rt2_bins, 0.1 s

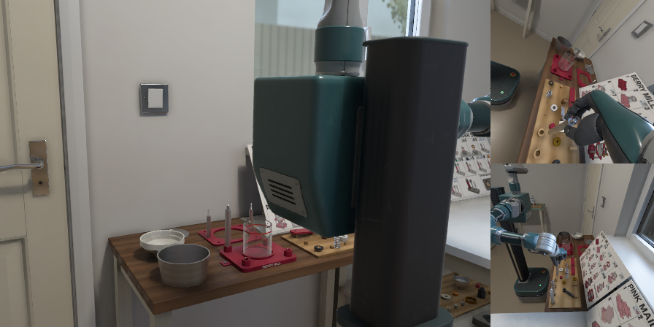R 395 -469 168, 0 0 -100, 38 92 0, 7, tips 15 36 124, 24 58 126, 6 58 125, -10 41 57, -21 41 52. Base. Camera -461 449 445, 86 -49 -18, -49 -87 2

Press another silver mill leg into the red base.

0 134 146 129 128 128 128 255 128 128 128 128 128 128 127 127 128 128 129 127 128 129 127 128 128 128
